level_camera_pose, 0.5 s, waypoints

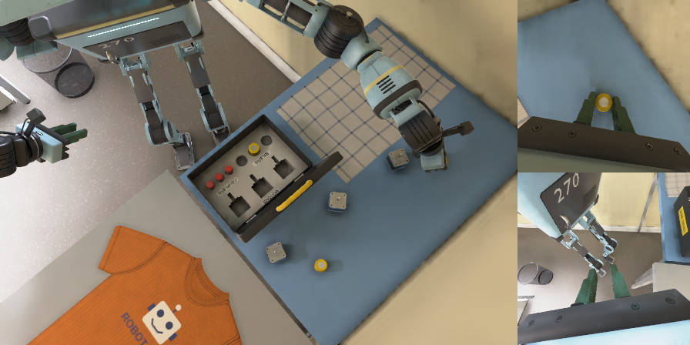R -509 845 409, 35 72 60, 87 -1 -50, 25. L 414 997 365, 53 85 -3, -7 0 -100, 28. Base. Camera 1829, -7 94 32, 100 7 0
R373711352535572560587499450025 L603749341553585497493500400028 B500500500

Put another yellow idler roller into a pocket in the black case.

L603740341553585496493500400001
